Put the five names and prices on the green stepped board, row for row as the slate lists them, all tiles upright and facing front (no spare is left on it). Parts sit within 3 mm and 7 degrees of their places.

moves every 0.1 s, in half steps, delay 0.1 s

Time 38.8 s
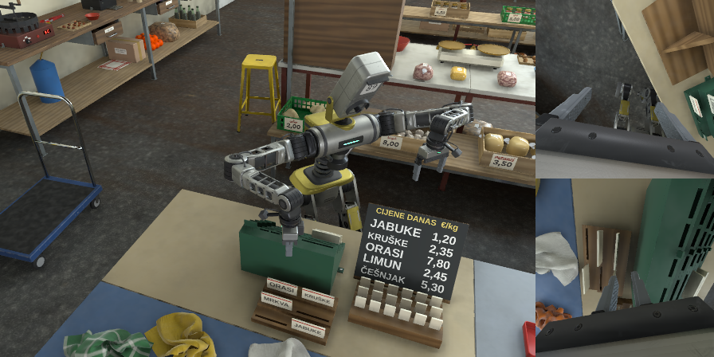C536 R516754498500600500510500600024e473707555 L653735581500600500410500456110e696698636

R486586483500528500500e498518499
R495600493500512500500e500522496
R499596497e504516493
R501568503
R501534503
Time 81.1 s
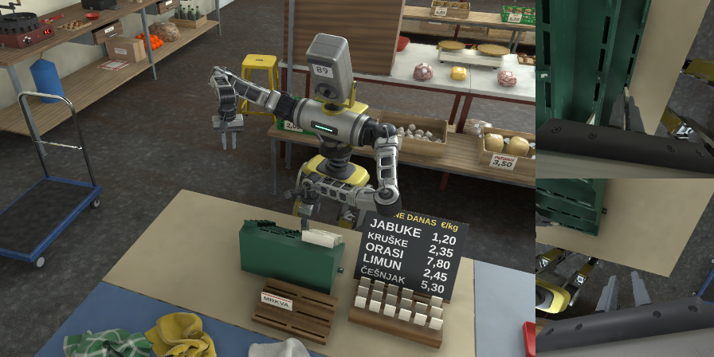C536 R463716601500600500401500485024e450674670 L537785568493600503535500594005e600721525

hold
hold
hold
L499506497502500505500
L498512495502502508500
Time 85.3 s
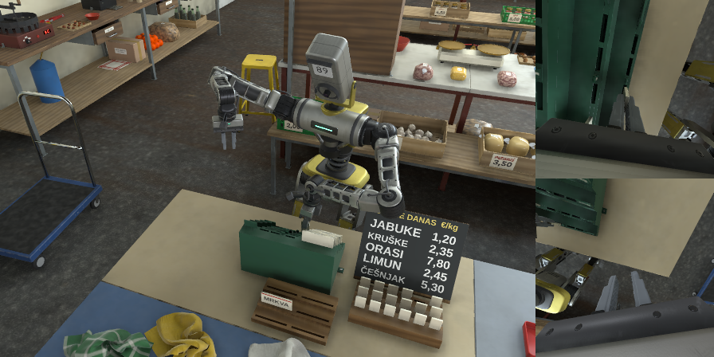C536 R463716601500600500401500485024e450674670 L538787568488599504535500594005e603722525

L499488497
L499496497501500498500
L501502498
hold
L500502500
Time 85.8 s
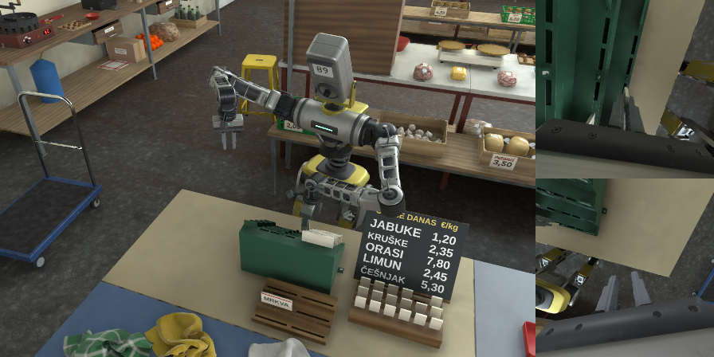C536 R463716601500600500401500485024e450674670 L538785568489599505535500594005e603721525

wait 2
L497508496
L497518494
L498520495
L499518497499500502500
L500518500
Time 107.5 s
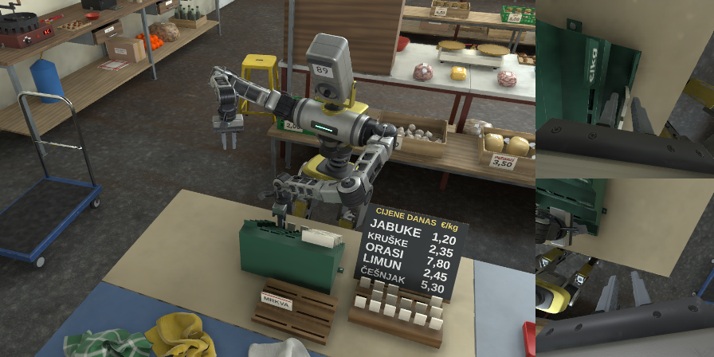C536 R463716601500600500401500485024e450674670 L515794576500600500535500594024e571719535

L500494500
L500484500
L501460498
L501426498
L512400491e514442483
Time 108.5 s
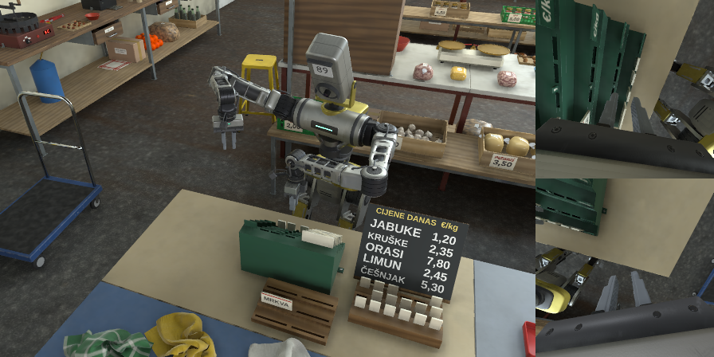C536 R463716601500600500401500485024e450674670 L530758562499600500535500594024e592699525

L592490418
L590498417e623494496
L590500417
L591500420
L591500420
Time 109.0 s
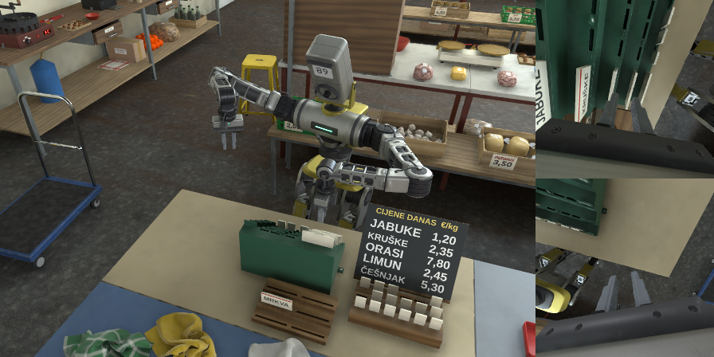C536 R463716601500600500401500485024e450674670 L552757542499600500535500594024e619699523

L589502419
L589500419
L589500419e579500538
L589500419e566498538
L589502419e558504536
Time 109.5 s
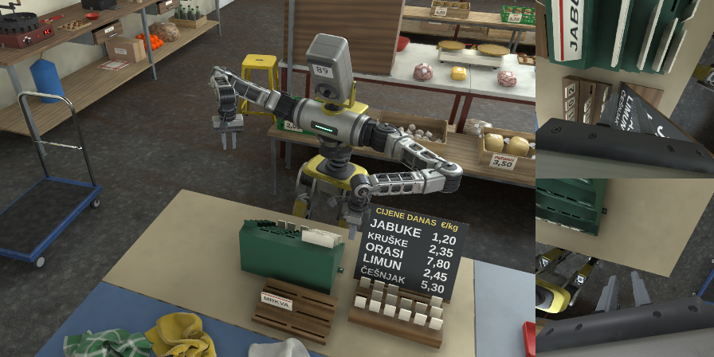C536 R463716601500600500401500485024e450674670 L577756519499600500535500594024e646700532

L589502419e547506535
L591500420e537502529
L589504419
L589510419
L589534419
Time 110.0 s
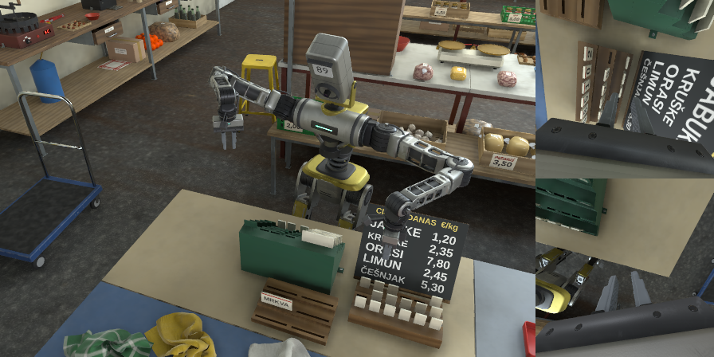C536 R463716601500600500401500485024e450674670 L604758495499600501535500594024e659702541

L589568419
L586592421
L577600428
L560584444
L536554467
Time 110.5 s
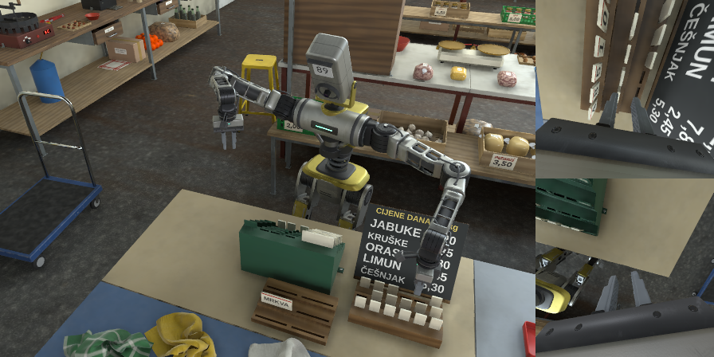C536 R463716601500600500401500485024e450674670 L624778476500600501535499594024e657705539

L513526484
L503508495
hold
hold
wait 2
L498520499e492498493
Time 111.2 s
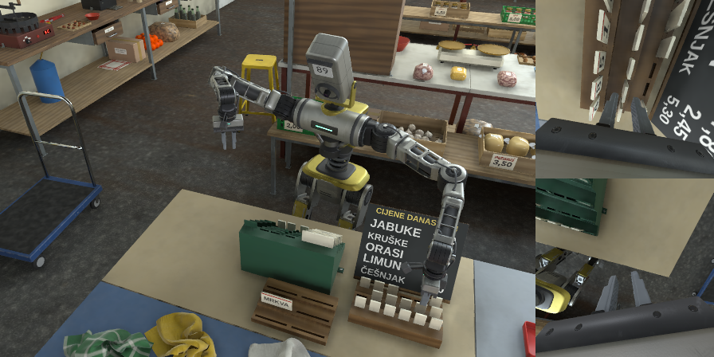C536 R463716601500600500401500485024e450674670 L628783473500600500535500594024e654707537

L498538499
L498540499
L500536500
L500524500
L499512502500500500476
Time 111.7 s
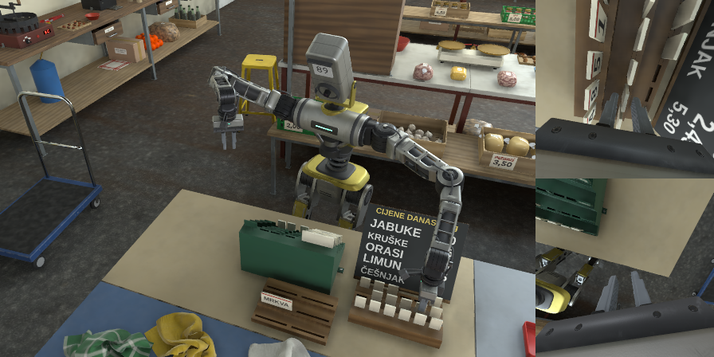C536 R463716601500600500401500485024e450674670 L627791473500600500535500594024e651709535

hold
L500500500
hold
hold
L498498499
L498494499
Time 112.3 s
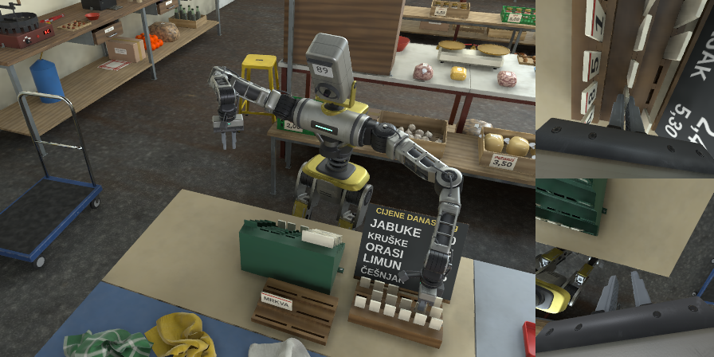C536 R463716601500600500401500485024e450674670 L627792473500600500535500594005e651709535

L500488500
L502476501
L500444500
L500412500
L499390502
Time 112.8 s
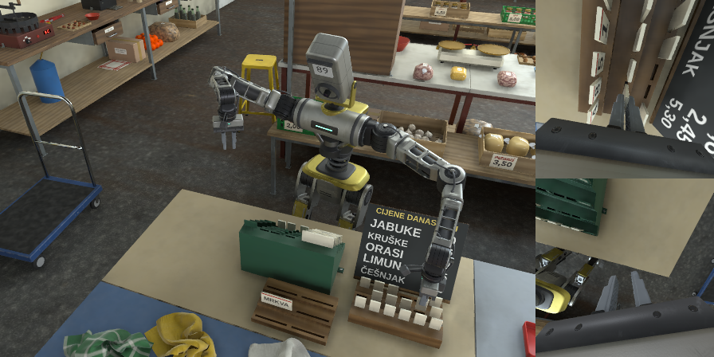C536 R463716601500600500401500485024e450674670 L627780473500600500535500594005e654706537

L495384504
L480392516
L461412534
L440444552
L424474566
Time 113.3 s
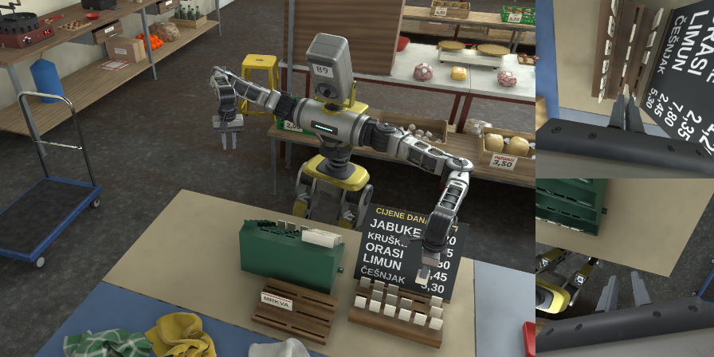C536 R463716601500600500401500485024e450674670 L619755480500600500535500594005e659701541

L415494574
Re501500498 L414500576e496494495
L412502575e490494490
L412502575e481494485
L412502575
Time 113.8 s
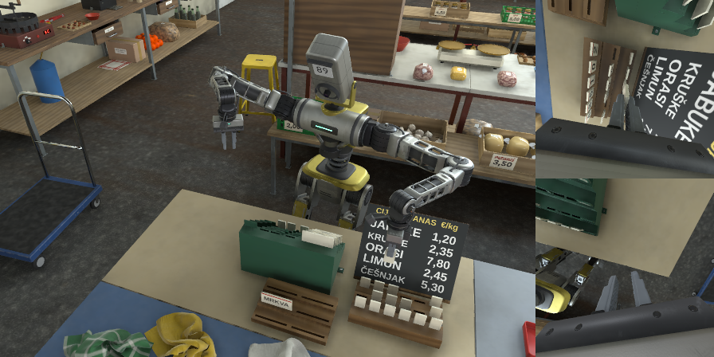C536 R463716601500600500401500485024e450674670 L598753498500600499535500594005e658701540

L412500575
L412500575
L414502576
L414502576e439492465
L413500573e430486465
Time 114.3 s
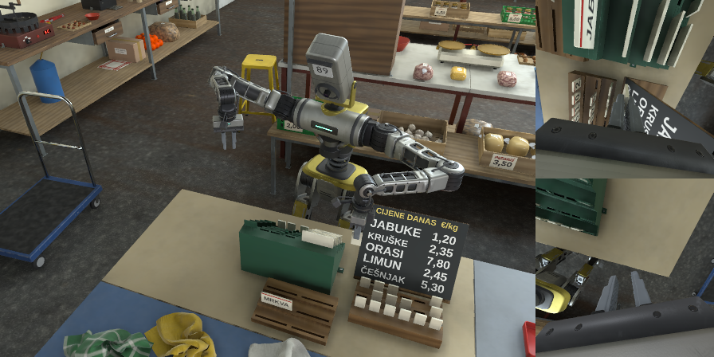C536 R463716601500600500401500485024e450674670 L572754521500600500535500594005e644699531

L413498573
L414500576
L414500576
L413500573
L415502573e392494490
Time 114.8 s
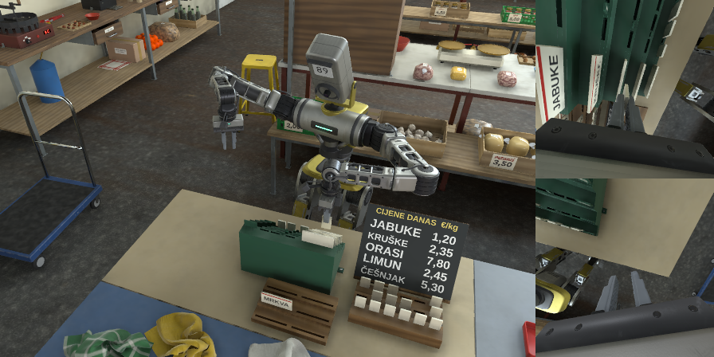C536 R463716601500600500401500485024e450674670 L551754540500600500535500594005e624697524

L418508572e394494498
L432530559
L453556541
L475578521
L492586507
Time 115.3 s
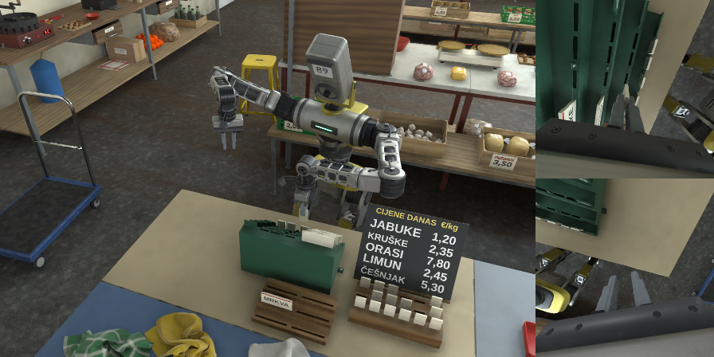C536 R463716601500600500401500485024e450674670 L533762555500600500535500594005e599699523

L497566501
L500536500
L500514500
hold
L501500498
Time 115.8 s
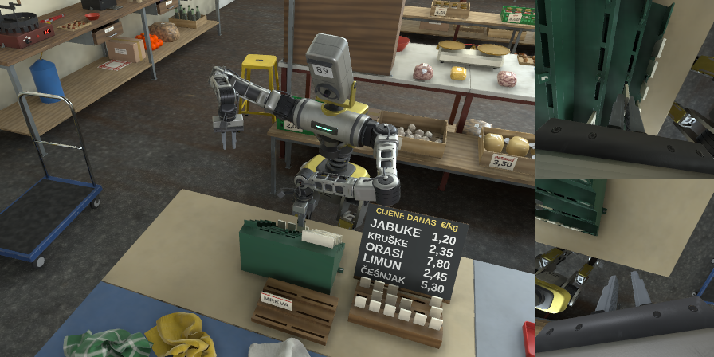C536 R463716601500600500401500485024e450674670 L533775556500600500535500594005e596707524

hold
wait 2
L500512500
L500524500
L500526500
L500520500e495502502
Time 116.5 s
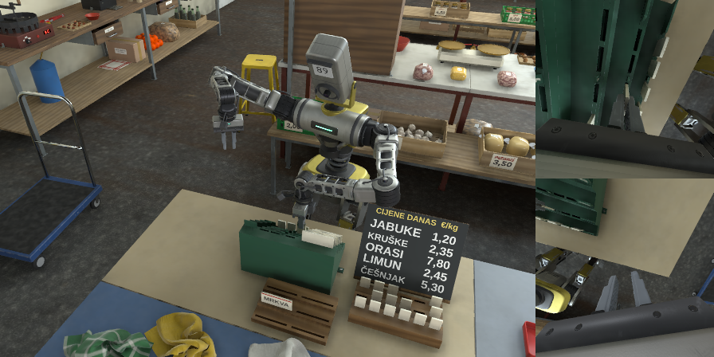C536 R463716601500600500401500485024e450674670 L533778556500600500535500594005e596709524

L502518501500502500500
L500518500
L500516500
L500510500
L500504500
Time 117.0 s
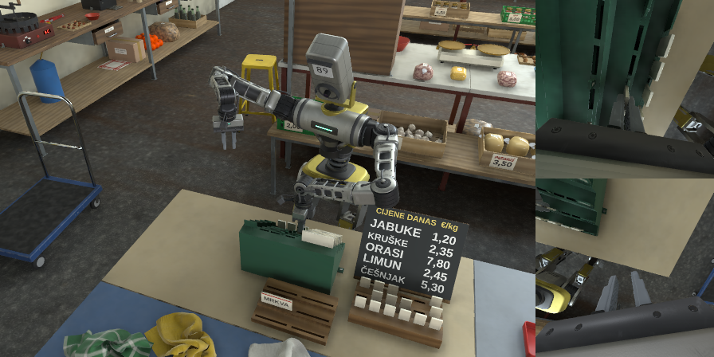C536 R463716601500600500401500485024e450674670 L533783556500600500536500593005e596711524

L500502500
hold
hold
L500502500500500500519
hold
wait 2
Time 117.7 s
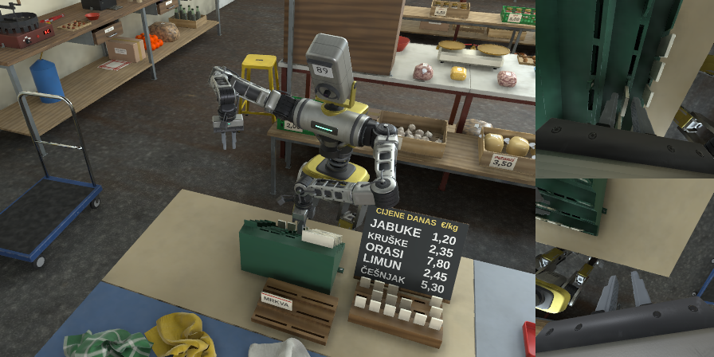C536 R463716601500600500401500485024e450674670 L533783556500600500536500593024e596711524

L500494500
L500486500
L500460500
L501426498
L513402489
L531388471
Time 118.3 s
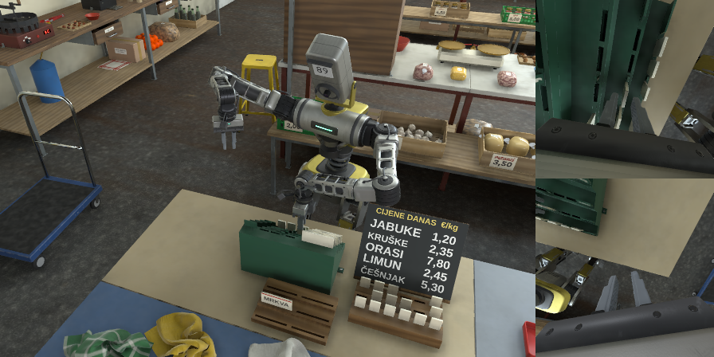C536 R463716601500600500401500485024e450674670 L533774556500600500536500593024e597706524

L552394451
L572416430e595458501
L586448417e612476508
L590478412e610496516
L592496413e606508523
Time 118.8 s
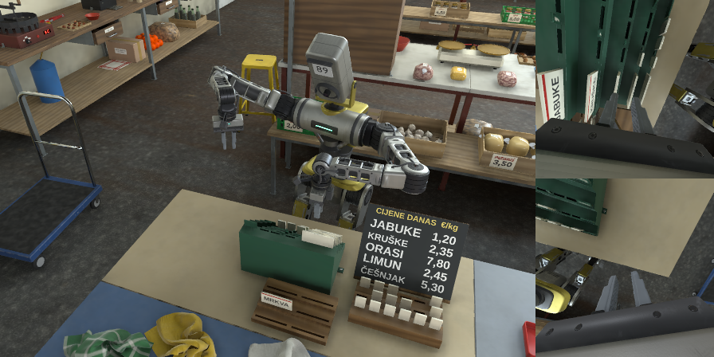C536 R463716601500600500401500485024e450674670 L548750540499600500536500593024e619695523

L590504412498498499500
L590524412
L590556412
L587586415
L580608423
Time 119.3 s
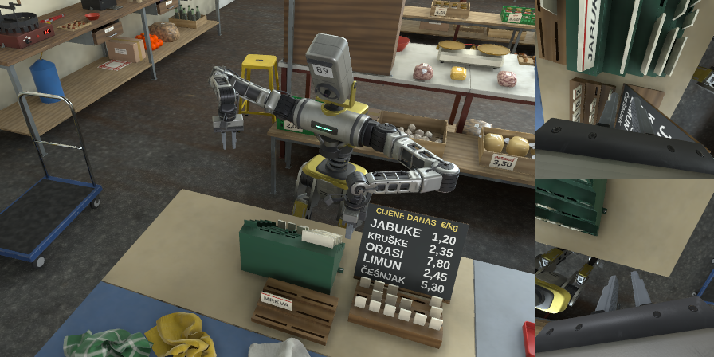C536 R463716601500600500401500485024e450674670 L573755517499600500535500594024e644700531

L562614440
L538610464e500518500
L516586483e488512493
L502550492e489512494
L498524499500500500500
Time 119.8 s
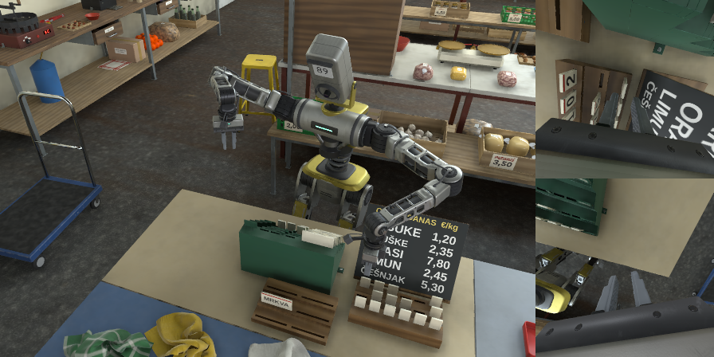C536 R463716601500600500401500485024e450674670 L587784503500600500535500594024e649707533

hold
hold
hold
L500518500
L500536500
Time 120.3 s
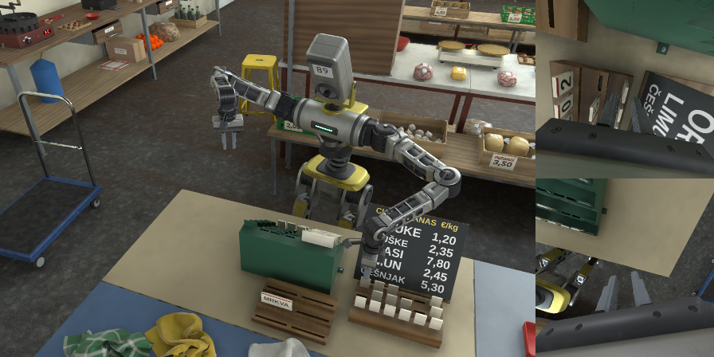C536 R463716601500600500401500485024e450674670 L587786503500600500535500594024e648707533

L499542502
L499536502
L500524500
L500512500500500500476
L500504500
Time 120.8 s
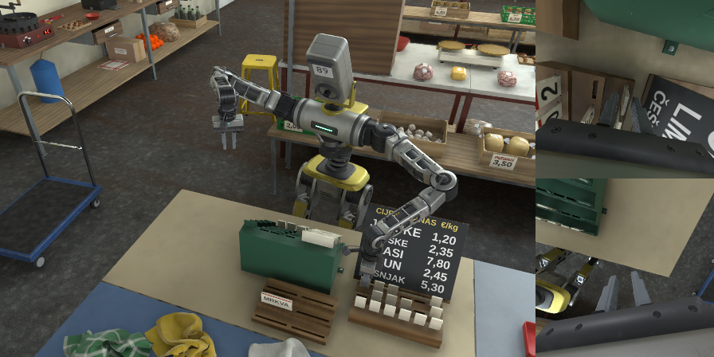C536 R463716601500600500401500485024e450674670 L587795503500600500535500594024e646710532

hold
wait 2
L500498500
L500494500
L500486500
L500476500
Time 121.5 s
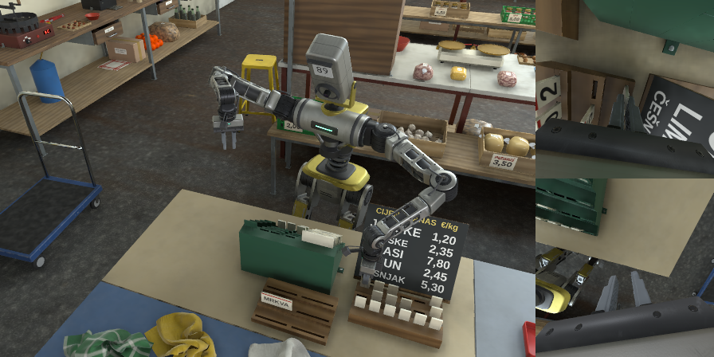C536 R463716601500600500401500485024e450674670 L587794503500600500535500594005e646710532

L498444499
L500412500
L499390502
L495382504
Re499500502 L479378518e500466500
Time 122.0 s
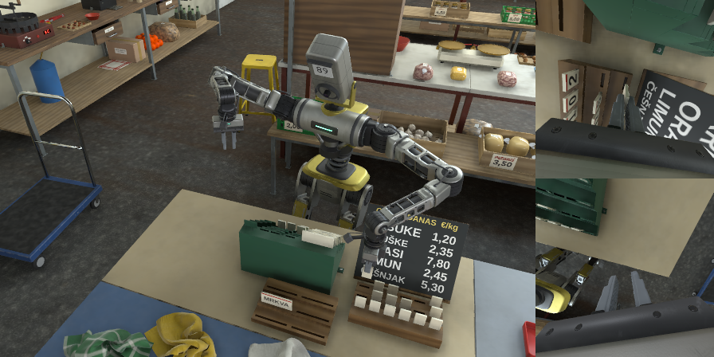C536 R463716601500600500401500485024e450674670 L587773503500600500535500594005e651704535

L458378536
L433386557
L415400573
L405432579e425464466
L404464580
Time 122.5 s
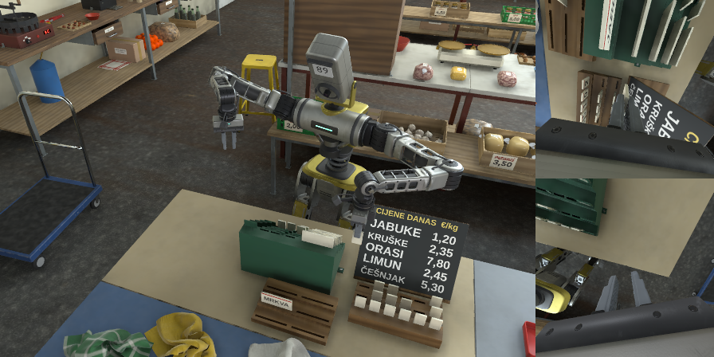C536 R463716601500600500401500485024e450674670 L574745515500600500535500594005e644697531

L404486580
L404496580
L404500580
L406502581e396480491
L406502581
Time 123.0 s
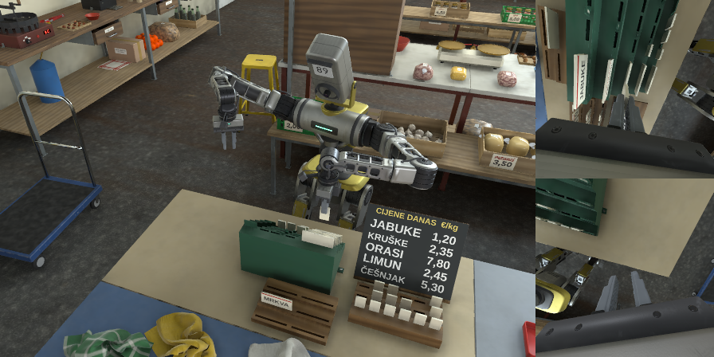C536 R463716601500600500401500485024e450674670 L545740539500600500535500594005e612690523

L405508579
L412530575
L424558566
L449590543
L472610522e462550507
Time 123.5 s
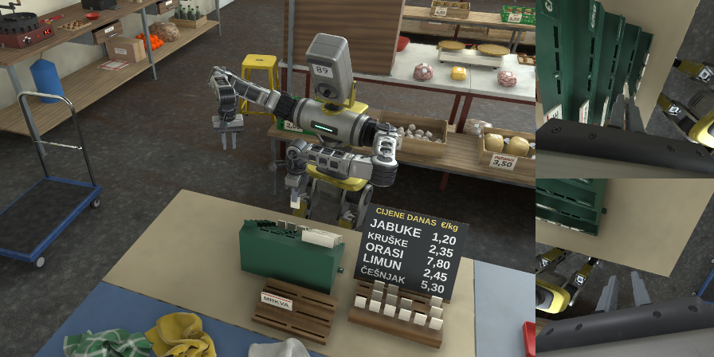C536 R463716601500600500401500485024e450674670 L524747558501600500535500594005e588691526

L490614506
L499602502
L503568499
L501534498
L501514498
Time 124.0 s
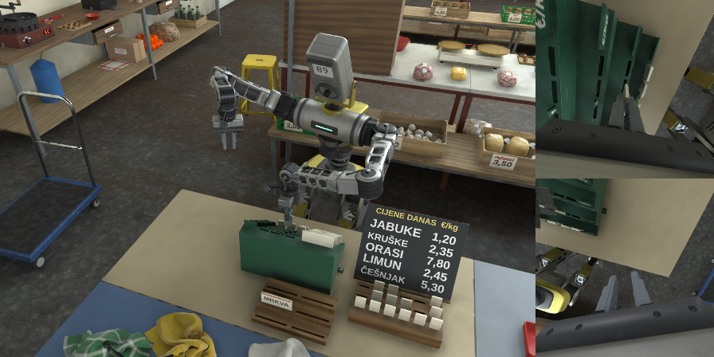C536 R463716601500600500401500485024e450674670 L520773561500600500535500594005e583704527

hold
L500500500
hold
L500500500
L498512499
L498524499
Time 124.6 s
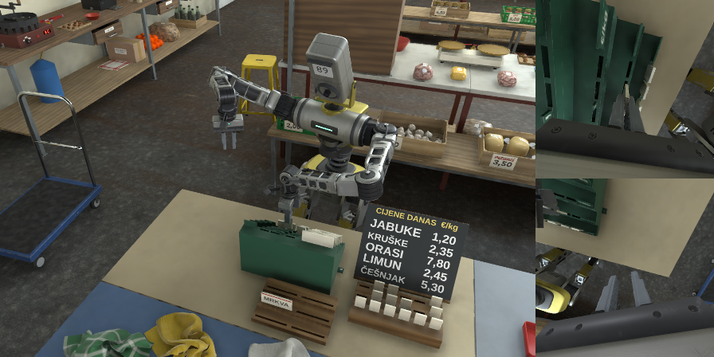C536 R463716601500600500401500485024e450674670 L520776561500600500535500594005e582706528

L500524500500502500500
L500520500
L500518500
L500518500
L500514500
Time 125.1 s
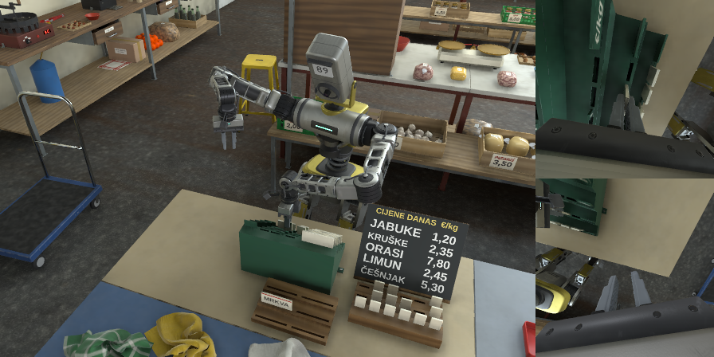C536 R463716601500600500401500485024e450674670 L520781560500600500536500593005e582709528

L500510500
hold
L500502500
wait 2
L500502500500500500519
hold
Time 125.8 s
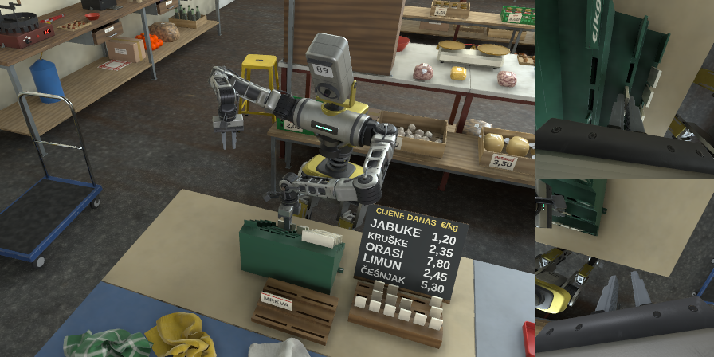C536 R463716601500600500401500485024e450674670 L520783560500600500536500593016e582710528

hold
hold
L500494500
L500484500
L500460500e502470496
L501428498
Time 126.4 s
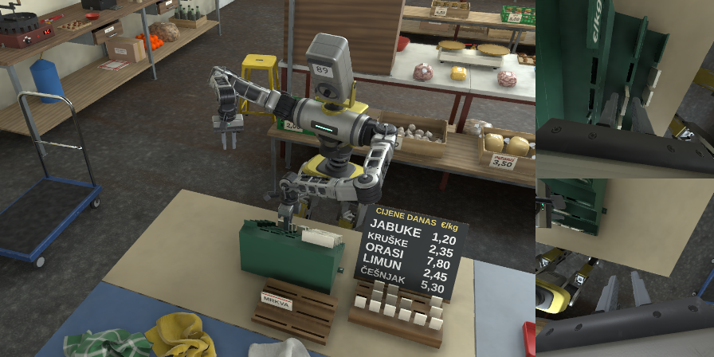C536 R463716601500600500401500485024e450674670 L520781561500600500536500593024e582709528

L510400490
L528386474
L547388455
L564404437
L575434424e600466488
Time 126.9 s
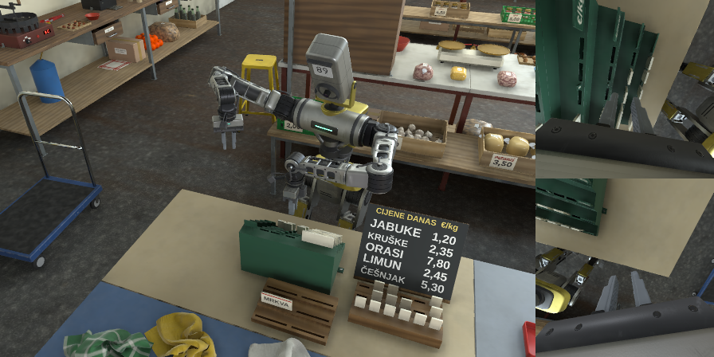C536 R463716601500600500401500485024e450674670 L527753553500600500536500593024e596693524

L579466420
L580488418
L580498418
L579502420500498500500
L579502420
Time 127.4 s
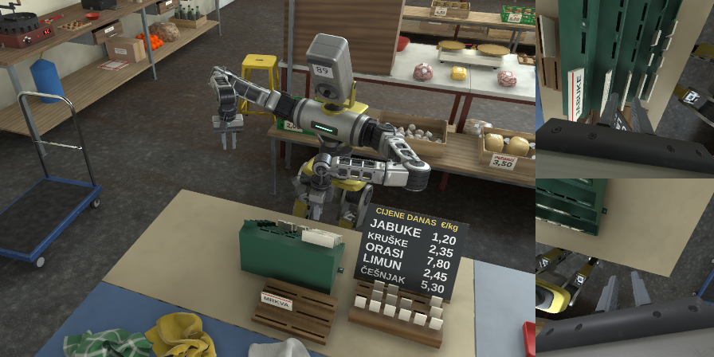C536 R463716601500600500401500485024e450674670 L547746533500600500536500593024e618693523

L579502420e572506518
L579506420e568506521
L578524419e561514522
L579554420e550522520
L579584420
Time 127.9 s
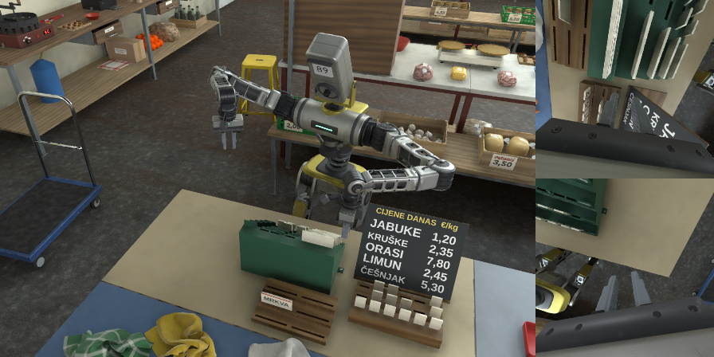C536 R463716601500600500401500485024e450674670 L570750509499600501535500594024e641698530

L578606419
L576614423498500499500
L570610429
L554586445
L531552467
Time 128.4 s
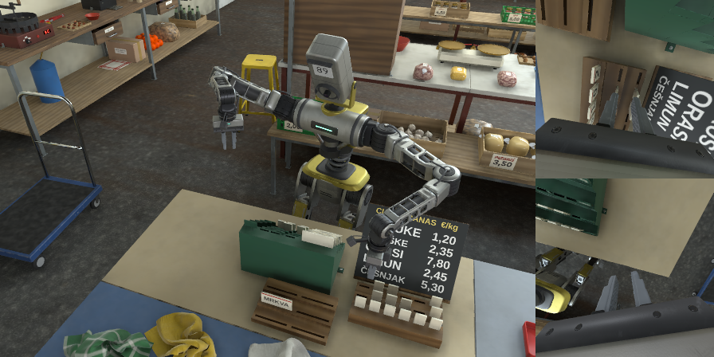C536 R463716601500600500401500485024e450674670 L591778489500600501535499594024e646706532

L513522484
L503506495
hold
hold
hold
hold
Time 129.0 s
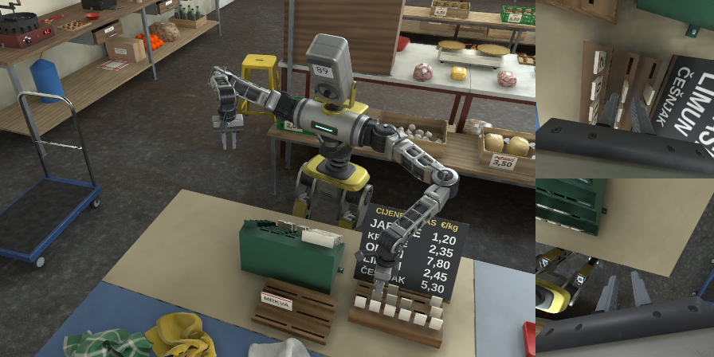C536 R463716601500600500401500485024e450674670 L594783486500600500535500594024e646707532

L497500501
hold
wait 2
L500518500
L500536500e489504494
L500542500
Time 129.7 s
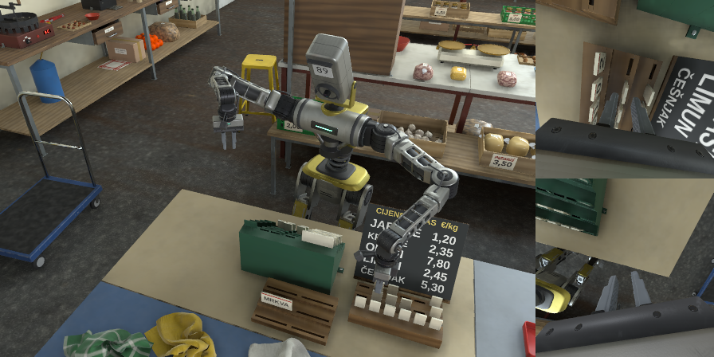C536 R463716601500600500401500485024e450674670 L593785486500600500535500594024e644708531

L500534500
L502524501
L501512498500500500476
hold
hold
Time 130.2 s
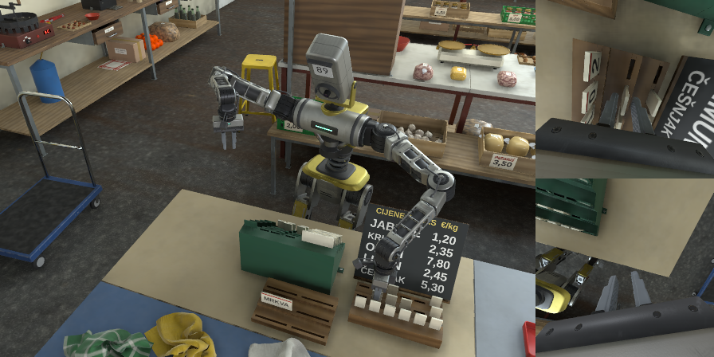C536 R463716601500600500401500485024e450674670 L594792486500600500535500594019e643709531

L499500502
hold
L500498500
L501496498
L500488500
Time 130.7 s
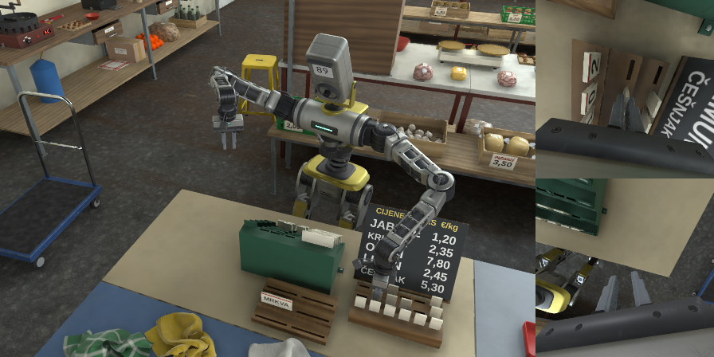C536 R463716601500600500401500485024e450674670 L593792486500600500535500594005e643709531

L500474500
L500444500
L500412500
L499390502
L495382504
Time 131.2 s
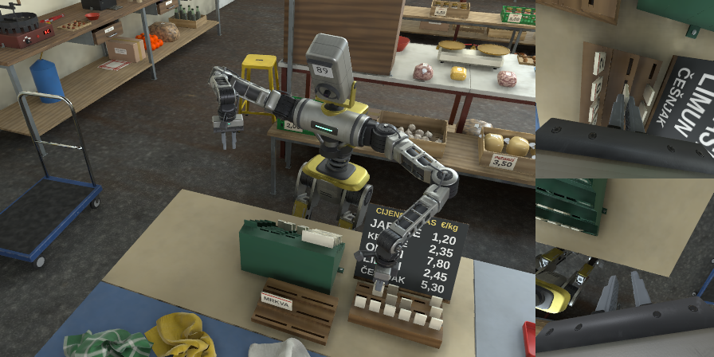C536 R463716601500600500401500485024e450674670 L593780486500600500535500594005e646706532

L479378518e504464505
L459382537
L436402559
L419426574
L411458581
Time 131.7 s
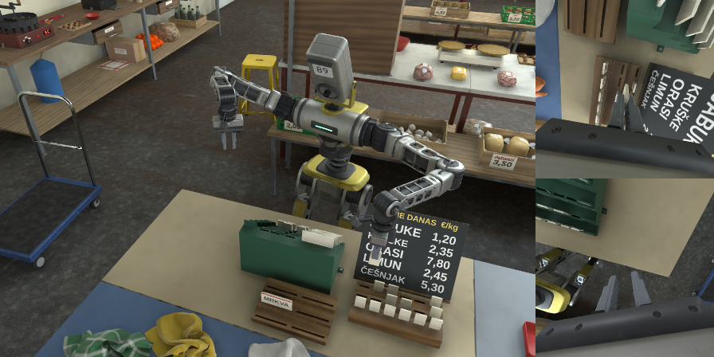C536 R463716601500600500401500485024e450674670 L585749494500600500535500594005e646698532

L410484583e452482479
L409498585e442482478
L410500583
L412502584
L410500583
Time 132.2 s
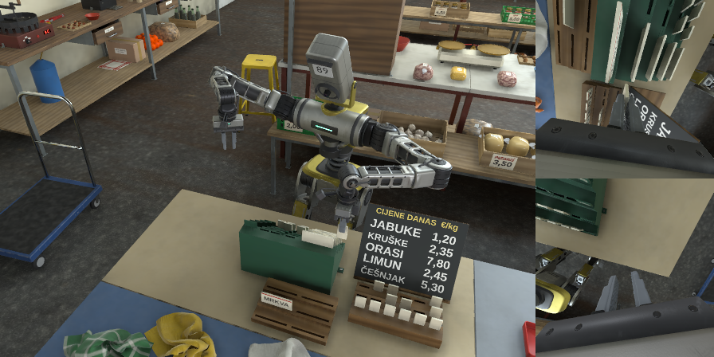C536 R463716601500600500401500485024e450674670 L561743516500600500535500594005e632693526

L410500583e407486486
L409500585e402484493
L412500584e398488500
L410500583e396488508
L410500583
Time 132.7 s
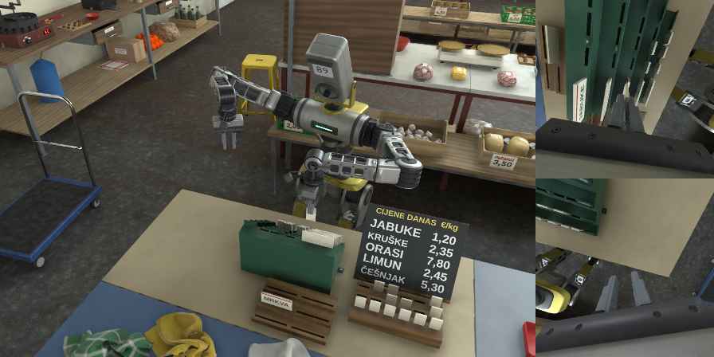C536 R463716601500600500401500485024e450674670 L534743542500600500535500594005e600689524

L412504582
L417520578
L427544568
L451576544e438530523
L474602522
